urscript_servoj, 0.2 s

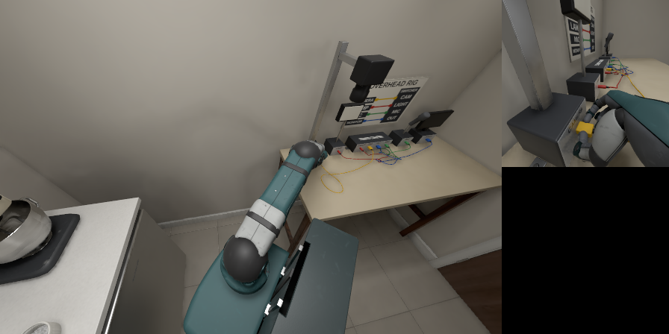R joints 94 66 70 -11 59, 43 -789 896, 48 -51 -71, -73 -68 0, 8, tips 16 30 107, 19 61 109, 7 45 62. Torso joints 677. Base. Head -59 47. Camera -19 105 1629, 36 -59 -73, -86 -52 0
servoj([1.6392, 1.1588, 1.2141, -0.1985, 1.0261])
rq_move(235)
set_thumb([0.016, 0.030, 0.107])
set_index([0.019, 0.061, 0.109])
set_middle([0.007, 0.045, 0.062])
set_torso([0.677])
set_base([0.000, 0.000, 0.0000])
set_head([-1.0270, 0.8138])

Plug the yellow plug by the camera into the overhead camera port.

servoj([1.6389, 1.1625, 1.2059, -0.1944, 1.0251])
rq_move(213)
set_thumb([0.015, 0.024, 0.108])
set_index([0.017, 0.068, 0.108])
set_middle([0.007, 0.045, 0.063])
set_base([0.000, 0.000, 0.0005])
